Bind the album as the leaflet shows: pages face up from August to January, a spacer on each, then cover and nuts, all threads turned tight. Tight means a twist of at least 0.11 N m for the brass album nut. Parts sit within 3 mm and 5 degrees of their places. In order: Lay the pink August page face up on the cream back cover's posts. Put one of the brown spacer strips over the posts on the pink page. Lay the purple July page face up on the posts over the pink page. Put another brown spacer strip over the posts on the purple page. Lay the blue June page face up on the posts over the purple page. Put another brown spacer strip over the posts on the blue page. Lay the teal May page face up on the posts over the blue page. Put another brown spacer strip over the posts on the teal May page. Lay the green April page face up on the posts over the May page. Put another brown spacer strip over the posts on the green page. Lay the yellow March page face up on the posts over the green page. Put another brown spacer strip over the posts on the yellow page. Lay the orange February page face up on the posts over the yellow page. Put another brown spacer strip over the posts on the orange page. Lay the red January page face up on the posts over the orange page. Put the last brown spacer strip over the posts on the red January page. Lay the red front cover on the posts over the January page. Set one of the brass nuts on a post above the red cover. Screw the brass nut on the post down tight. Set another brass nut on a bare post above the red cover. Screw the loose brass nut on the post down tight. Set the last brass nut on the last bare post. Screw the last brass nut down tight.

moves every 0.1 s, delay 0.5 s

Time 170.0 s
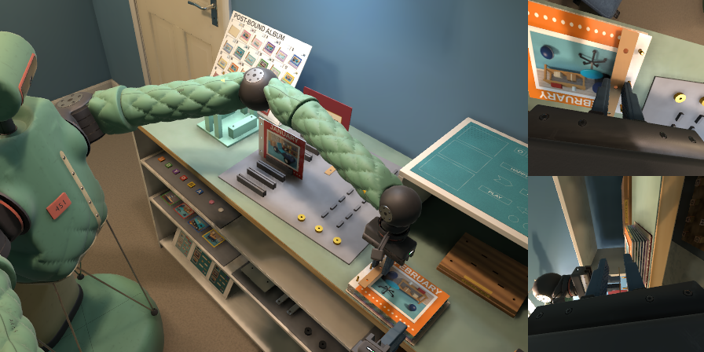C543 R577722368574500567510599489025e424671297 L574723408500600500433500574019e497656511

L491499509
L491499508
L493499507501500500500
L496499505
L498500502
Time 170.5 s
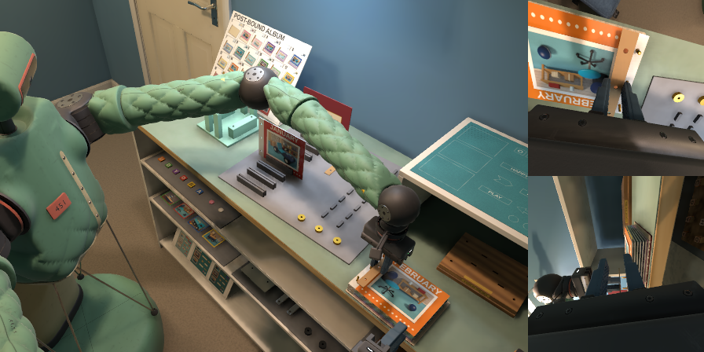C543 R577722368574500567510599489025e424671297 L573723409500600500433500574019e497656512

L499502501
L499503501
L499503501
L499503501
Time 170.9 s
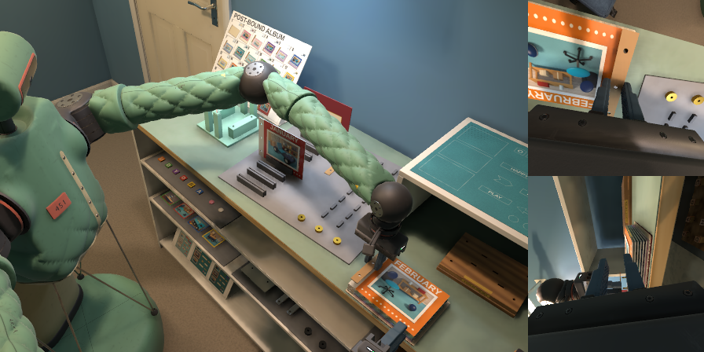C543 R577722368574500567510599489025e424671297 L570724413500600500433500574019e497655517

L499503501
L499502501
hold
L499499501
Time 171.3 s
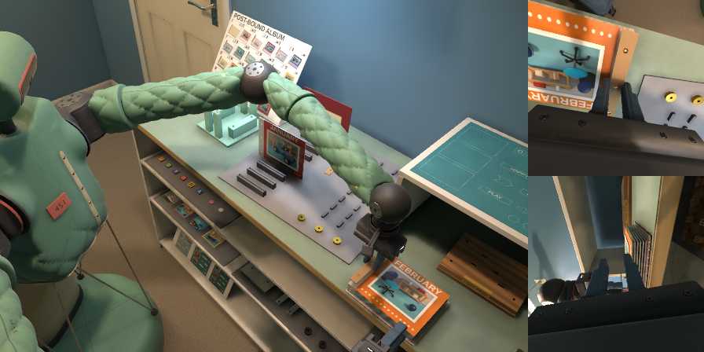C543 R577722368574500567510599489025e424671297 L570725413500600501433499574019e497655517

hold
hold
L499501502
L499504502500500500512e502508489
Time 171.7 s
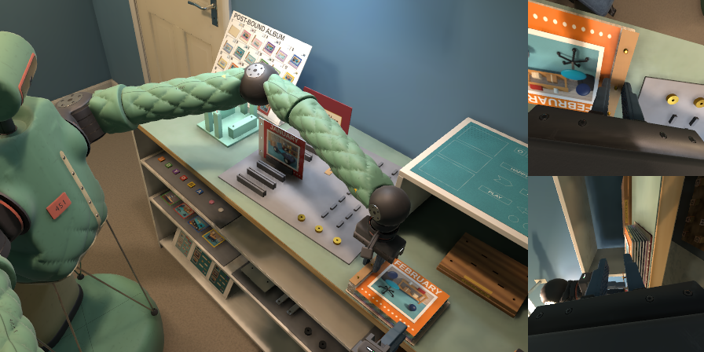C543 R577722368574500567510599489025e424671297 L570727413500600501433499574019e498656517

hold
hold
hold
L499497501
L499491501
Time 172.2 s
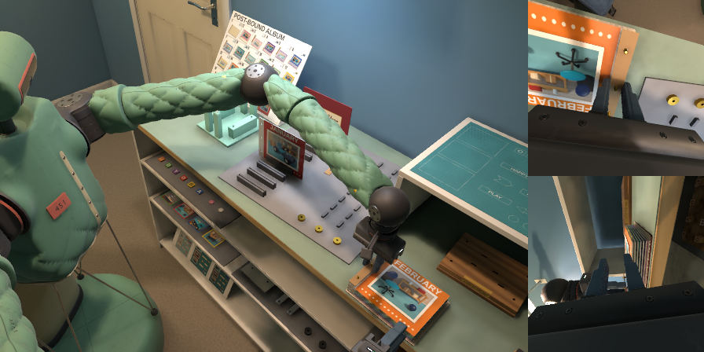C543 R577722368574500567510599489025e424671297 L570728413500600501433499574019e498657517

L498484503499499500500
L493476511498495500500
L487472522497491500500
L481474534496486500500
L476479541495483500500
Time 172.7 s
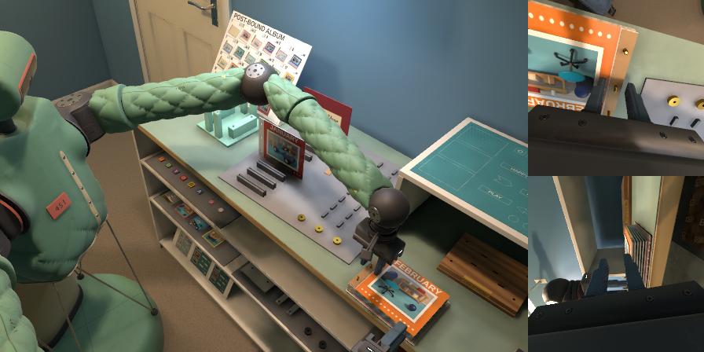C543 R577722368574500567510599489025e424671297 L570728413500600501433499574031e498656517

L475483544494482500500e490492552
L475483544494481500500e487491552
L474484545494481500500e485493552
L474484545494481500500
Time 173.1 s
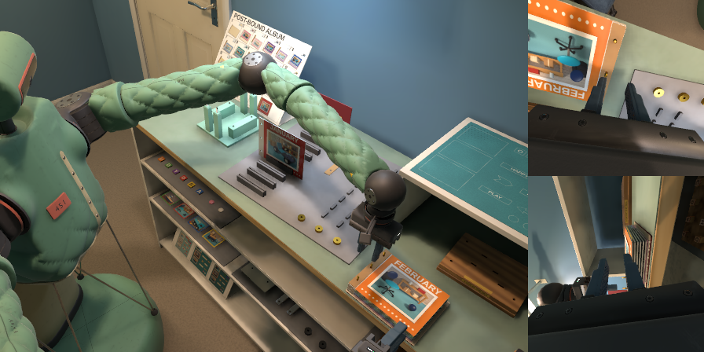C543 R577722368574500567510599489025e424671297 L566719419500600498426501568031e496652524

L474484546494481501500
L475483546494480501500
L475483544494481501500
L475484544494481500500e475499545
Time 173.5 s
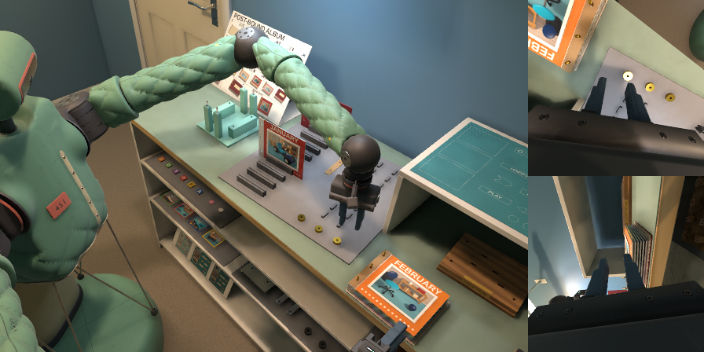C543 R577722368574500567510599489025e424671297 L557712436502599490411507546031e491645548

L475484545494481500500e472499545
L475483545494481500500
L475483545495481501500
L475484544495482501500
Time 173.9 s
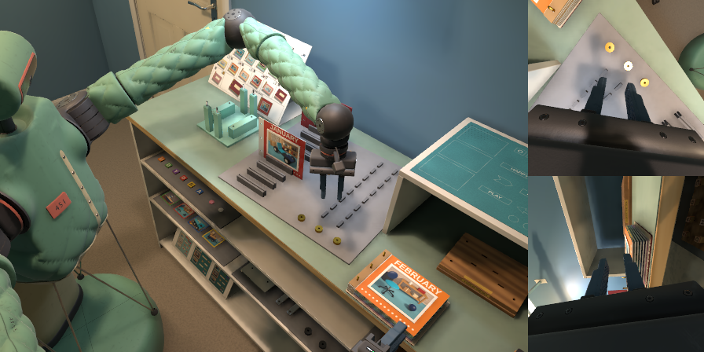C543 R577722368574500567510599489025e424671297 L547705455506598482402509518031e482642573

L475485544494482500500e467509540
L475486545494481500500
L475488544495481500500
L476491544495481500500
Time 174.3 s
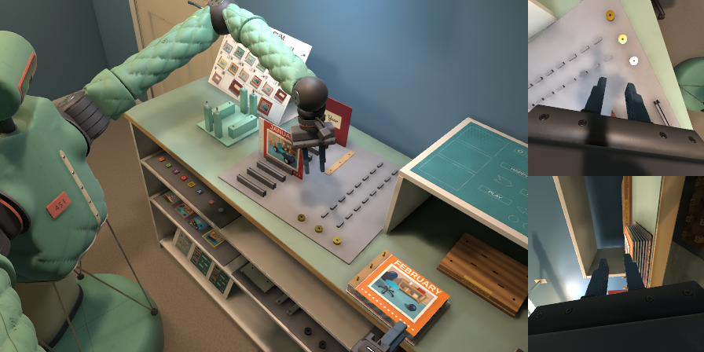C543 R577722368574500567510599489025e424671297 L537699474512596476401510490031e469641595

L476494544495482500500
L476495544494482500500e464523531
L476496542495482501500e465524529
L478495538495484500500e469524523
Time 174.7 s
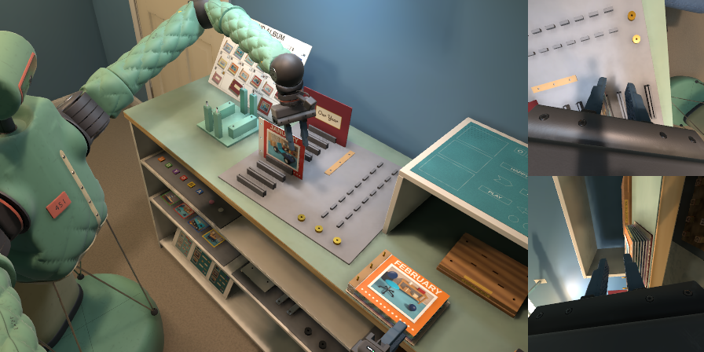C543 R577722368574500567510599488025e424672297 L527693493519594472408508463031e453644615

L484497528497488500500
L490498517498492500500
L495498506
L497498501
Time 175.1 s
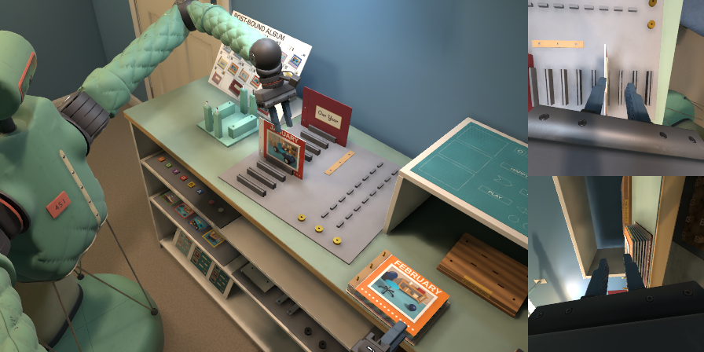C543 R577722368574500567510599488025e424672297 L518691512527592470421503439031e436654631

hold
hold
hold
hold
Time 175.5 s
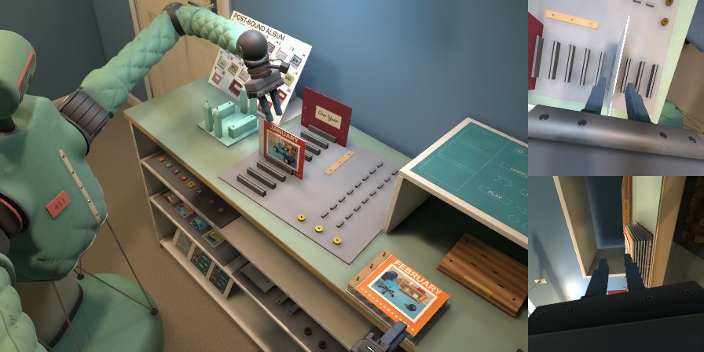C543 R577722368574500567510599488025e424672297 L512691523531590471432500427031e424663640

hold
L499498498
hold
hold
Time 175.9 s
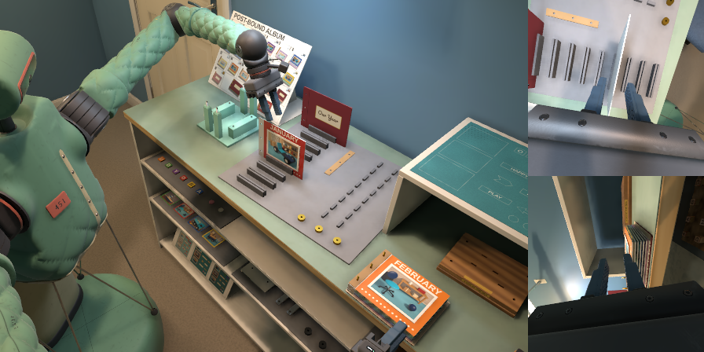C543 R577722369574500567510599488025e424672297 L512690523531590471432500427031e424664641

hold
L500504497
L502510495
L505518493
L508522492
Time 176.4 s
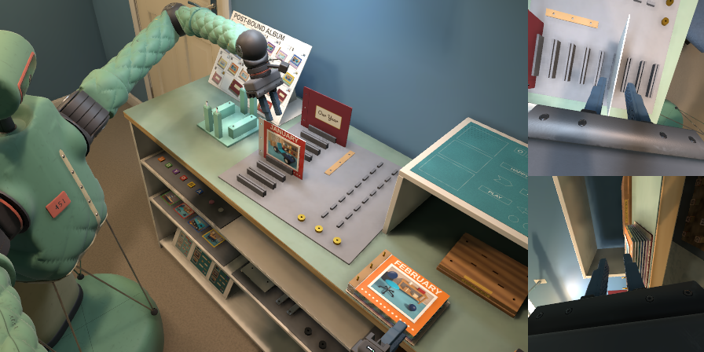C543 R577722368574500567510599488025e424672297 L512690523531591471431500427031e424664640

L506520493
L504513494
L501506496
hold
hold
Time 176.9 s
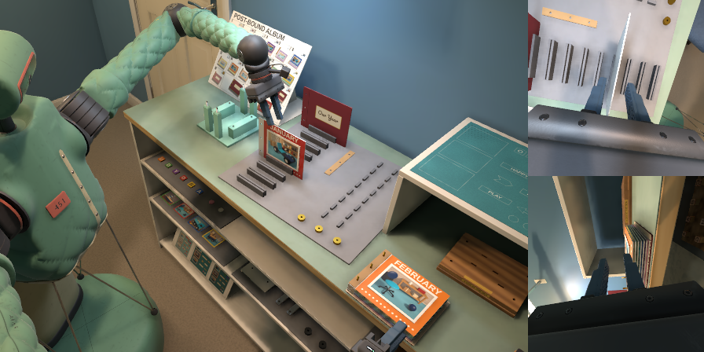C543 R577722368574500567510599488025e424672297 L513695521531591471431500427031e425664640

L499498500500500500469
hold
hold
hold
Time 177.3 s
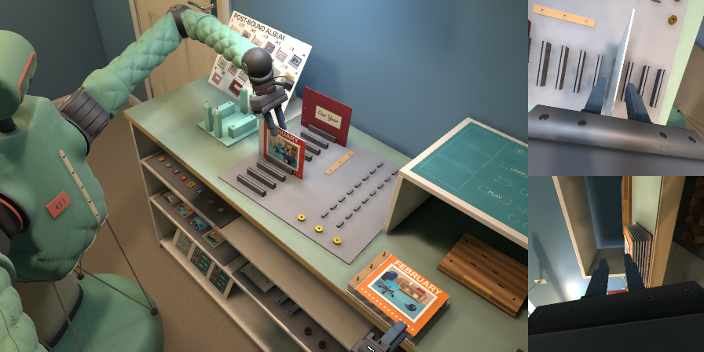C543 R578722368574500567510599488025e424672297 L516702519531591471432500427031e428665639

hold
hold
hold
hold
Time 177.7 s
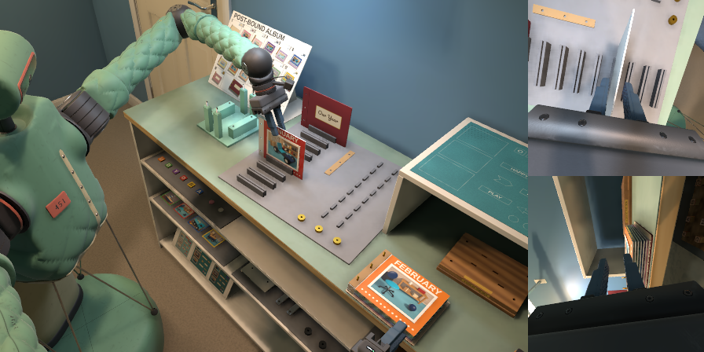C543 R577722368574500567510599488025e424672297 L516702519531591471431500427012e428665639

L499491499e504490496
L499483499e505489495
L498469499e506488494
L498457499e507484492
L499447499
L499444499
L499444499
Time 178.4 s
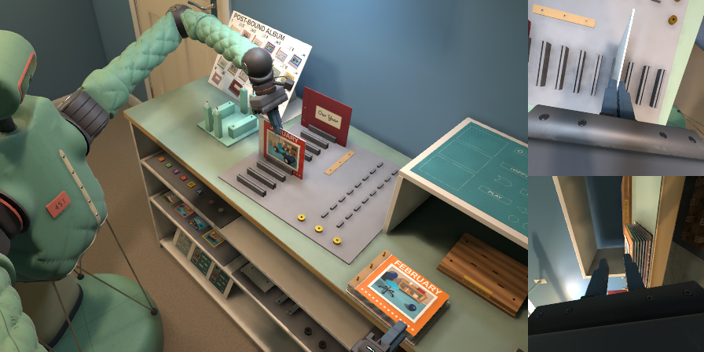C543 R578722368574500567510599488025e424672297 L516701519531591471431500427001e428664639

L501445497e510475487
L510456486496500503500e517472481
R499498500501500500506 L520470473492500506500e526474476
R499496503502500499500 L529488463489499509500e534480472
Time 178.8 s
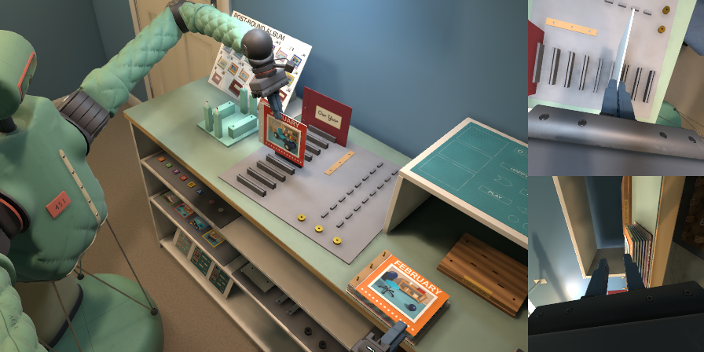C543 R577722368574500567510599488025e424672297 L516685519531591471431500427001e428658637

R498491509503499497500 L534498458487499510500e538485469
R495483518506498495500 L535503457487499509500e539491468
R492475526510496494500 L534502457487499509500e539495468
R491469533512495492500 L533502457486500509500e540498466
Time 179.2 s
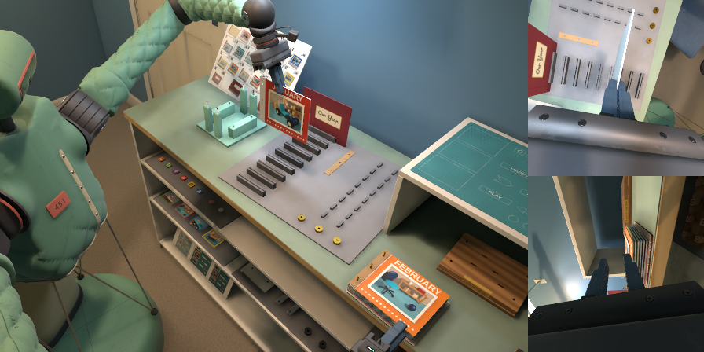C543 R577722368574500567510599488025e424672297 L517664517529590469431497427001e431649633

R491466536513495491500 L534502457486500509500
R490467537514495491500 L535502457486499509500
R490465537514495490500 L535502457486499510500
R490465538514495490500 L535503456486499510500
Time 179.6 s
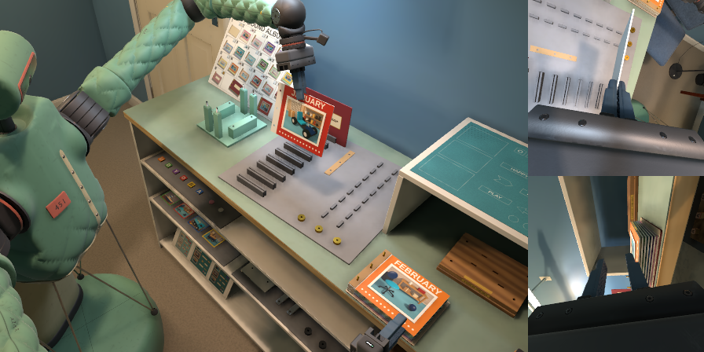C543 R577719373573494568514599493031e425674297 L531662500517587455434476429001e444642621

R490465537514495490500 L535502457486499510500e540513458
R491468533514495491500 L535501457486499510500
R491471530512495492500e522514521 L535501457486499509500
R493480520508497494500e517509517 L532502460487499509500
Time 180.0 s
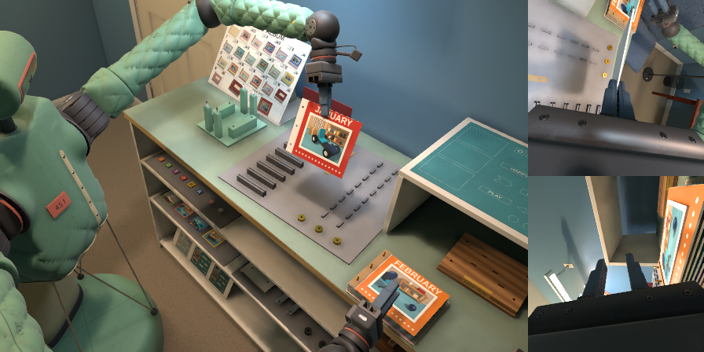C543 R574706387566474570525596512031e427680299 L545663482505579439440454435001e458642608

R495486513505498496500 L529500464488499508500
R497492505503499498500 L521499473491499506500
L513499483494499503500
R497498500 L505498492
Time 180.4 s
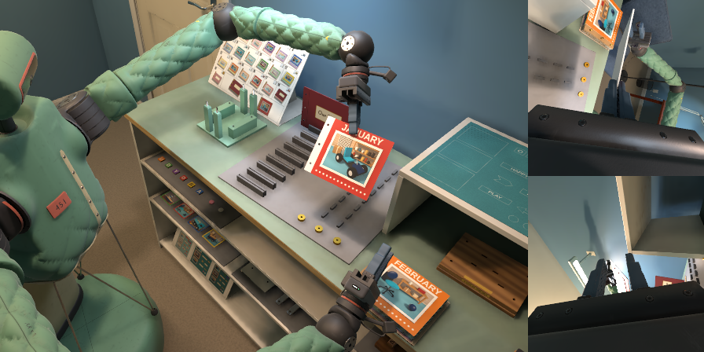C543 R571692403556452567537587532031e433687304 L561664464494566425449433446001e473646592

L500497498499500500500
hold
L499499500
hold
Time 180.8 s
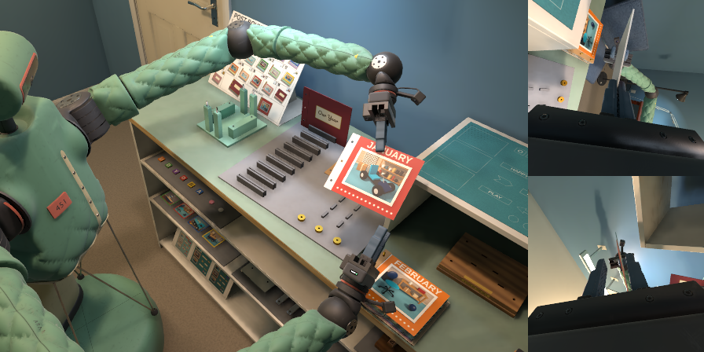C543 R570687409551443565540582541031e437689307 L573665449487552415459420457001e484654578

hold
hold
R499498499
hold
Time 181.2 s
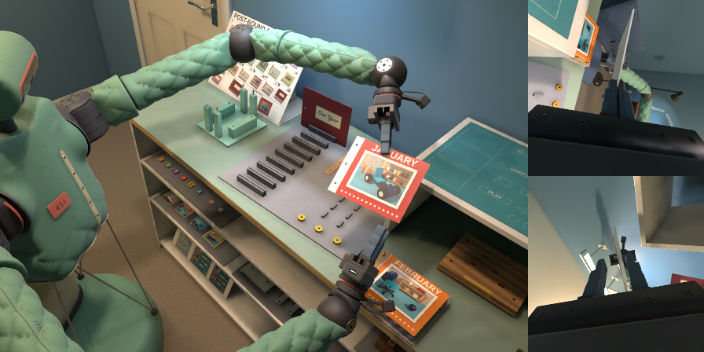C543 R569686409551443564541582541031e436689307 L574665447487550414460418459001e485655576

R499499499
hold
hold
R502495503
R505492507
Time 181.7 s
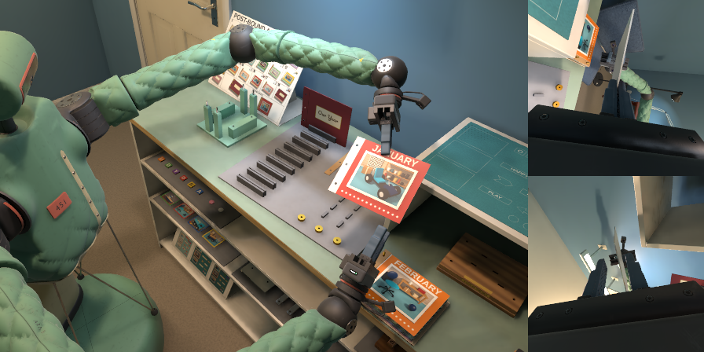C543 R570686409551443564540582541031e437689307 L574665447487550414460418459001e485655576

R509487513
R511485516
R509486515
R506490510501500500500
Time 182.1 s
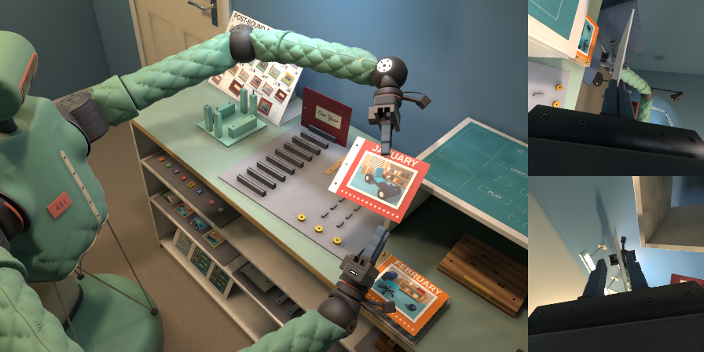C543 R570687409551443564540582541031e437689307 L574665447487550414460418459001e485655576

R502494504
hold
hold
R499498499500500500469
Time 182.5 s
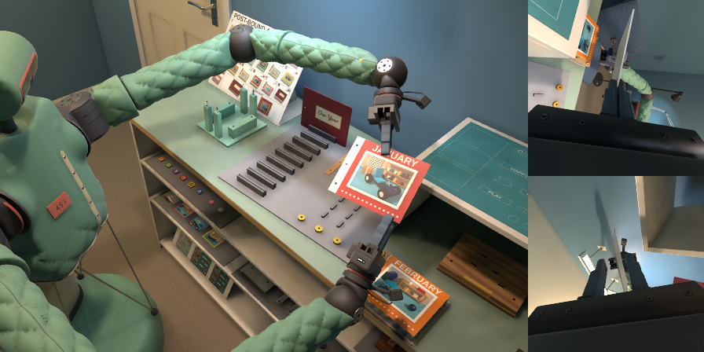C543 R574682414550443565540582541031e440687311 L575665447487550414460418459001e485655576

hold
hold
hold
hold
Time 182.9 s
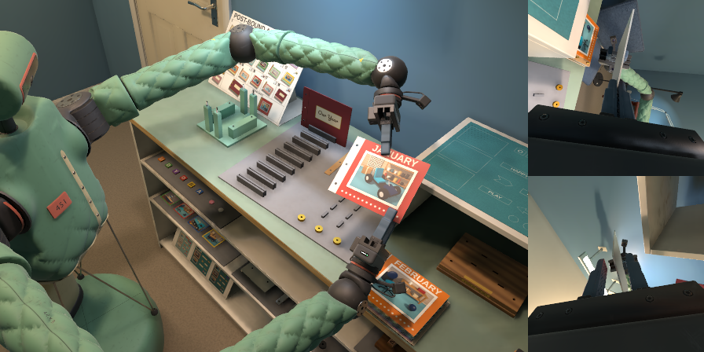C543 R576680416551442564540581542031e442687313 L574665447487550414460418459001e485655576

hold
hold
hold
R498498499
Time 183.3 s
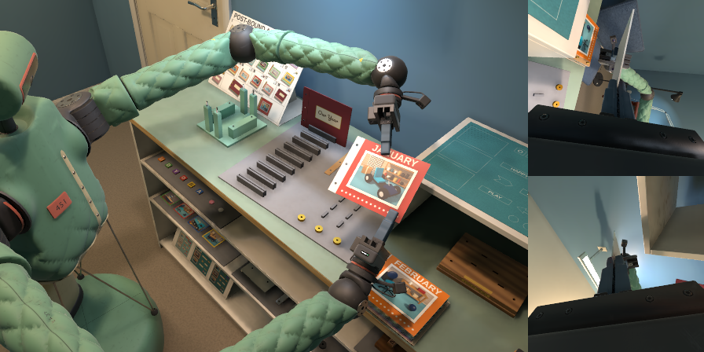C543 R576680416551443564540582541001e442687313 L574665447487550414460418459001e485655576

hold
hold
R498498499 L499498499500500500530
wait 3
L498497503
L499493509
R499500497499500500500 L500492519501502498500
R501503493498501501500 L499494529502506496500
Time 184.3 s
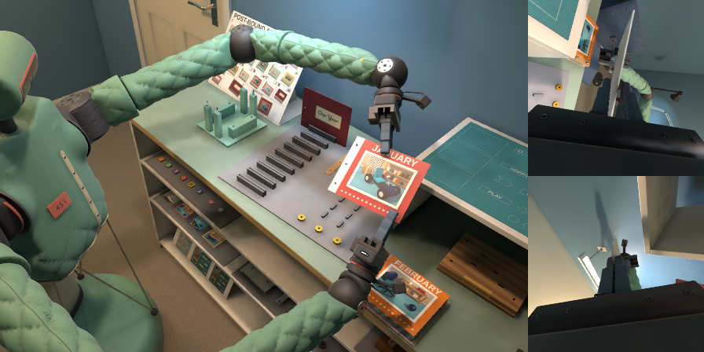C543 R576680416551443564540582541001e442687313 L575665447487549414460418459029e485655576

R504510485495502503500 L497501533504510494500e502505499
R507518475492503506500 L495511529506513491500e505506495
R510524465489504508500 L493518523506516490500e507507491
R511528460488505508500 L493521520506517490500
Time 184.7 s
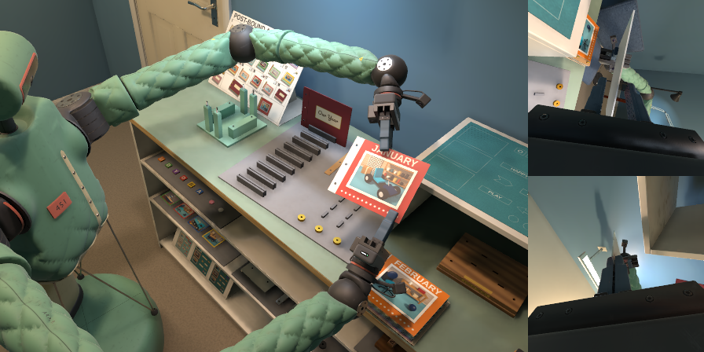C543 R576680416551442564540582541001e442687313 L575664449487549414460418459031e485655577

R512530458487506509500 L494521522507516490500
R512531458486506509500 L494521523507516490500
R512530459486505509500 L493521523506516490500
R513531458486505509500e501482504 L493521523506516490500
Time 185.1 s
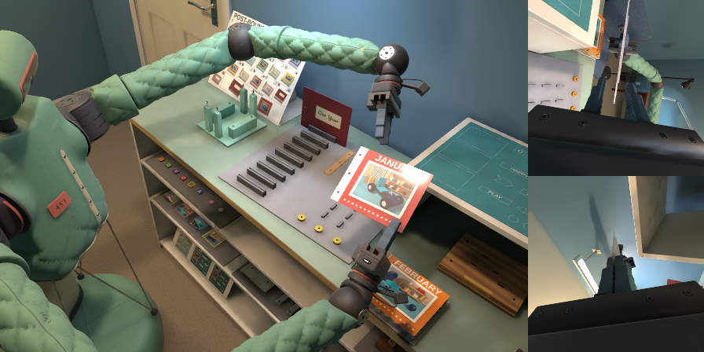C543 R577685410555450567537586534001e440685310 L574665461481555419447424461031e483655580

R512529460487505509500e504482507 L494520523507516490500
R510526463488505508500 L494520522507516490500
R508521469490505507500 L494520523507517489500
R505515478493503505500 L495521523506517489500
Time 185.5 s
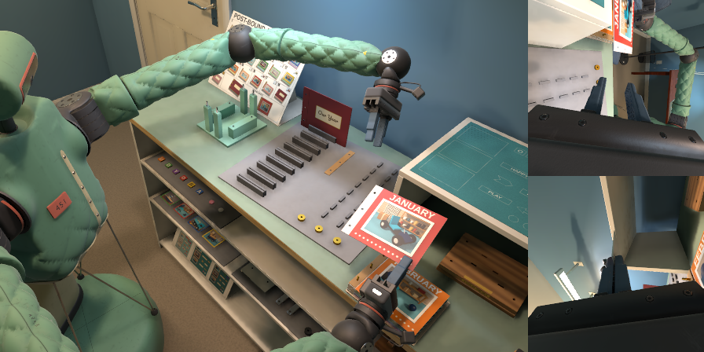C543 R582698393565470570528595515001e434679305 L572675470472565430429436470031e483658581

R502506489497502503500 L495520523506516490500e503502496
R500502496499501501500 L495520523507516490500
L495520523507516489500
L496520523506516490500
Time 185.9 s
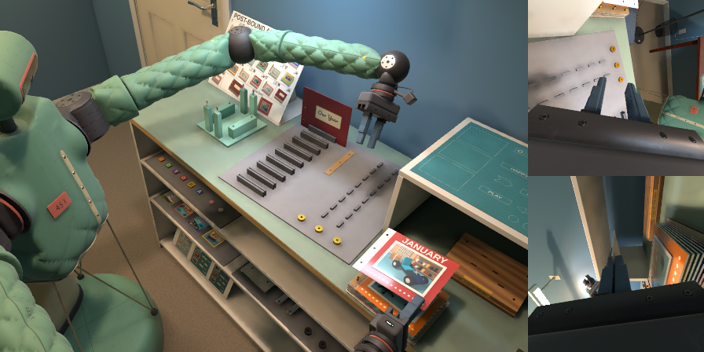C543 R587711377572491569516599496001e432671305 L571684480467575443415450483031e483659582

L496520523506516490500
L496520523507517490500
L496520524507516489500
L497520524506516489500
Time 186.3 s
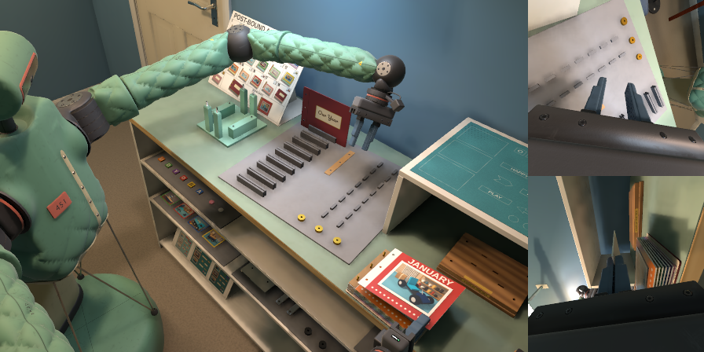C543 R589715371575500566511599489001e432668305 L569694490468585457406465501031e482659585

L497519523506516490500
L497519522506516490500
L497519522507516490500e497505506
L497519523507516489500e495503508
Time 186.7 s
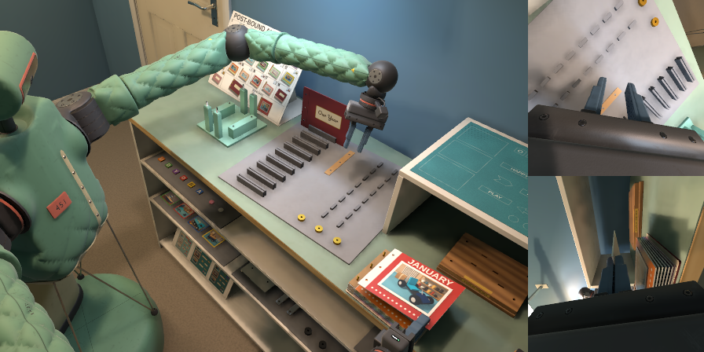C543 R589715371575500567511599489001e432668305 L568703500473592472405478521031e479661589

L497518522506516490500
L497517520506515490500
L498515517505512492500
L498509511503508495500
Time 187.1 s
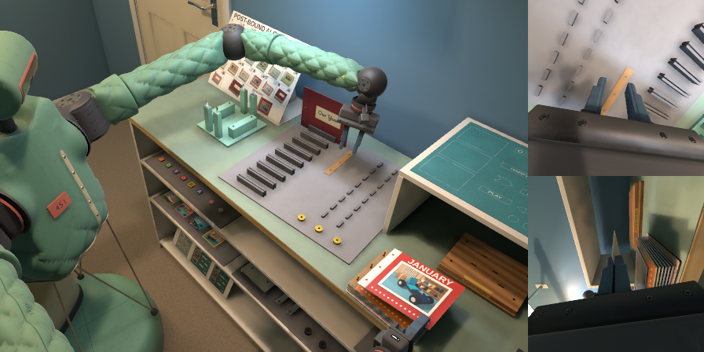C543 R589715371575500567511599489001e432668305 L567712509482597485410490542031e476663595

R499499499 L499504506502505497500
hold
hold
hold
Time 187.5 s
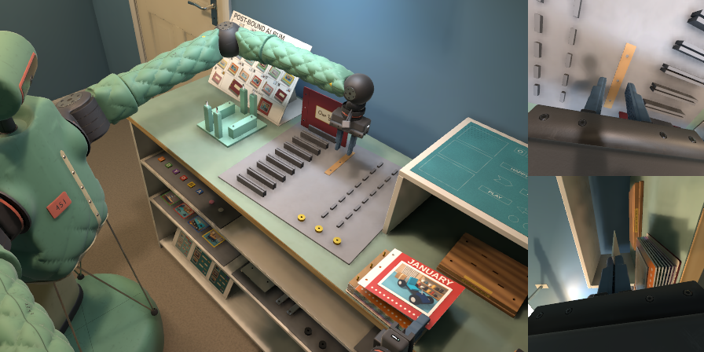C543 R589715371575500567511599489001e432668305 L567720519495600497421498561031e471664602

R495499504 L499503500
R491500508 L499509500
R489502510 L499516500
R490502510 L499520499
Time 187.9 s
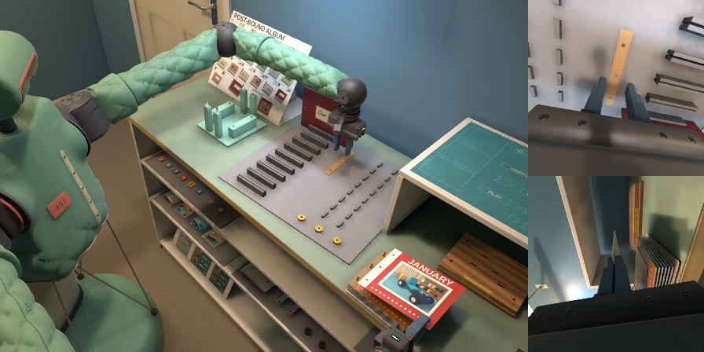C543 R589715371575500567511599489001e432668305 L567724522500600500426500567031e470665605

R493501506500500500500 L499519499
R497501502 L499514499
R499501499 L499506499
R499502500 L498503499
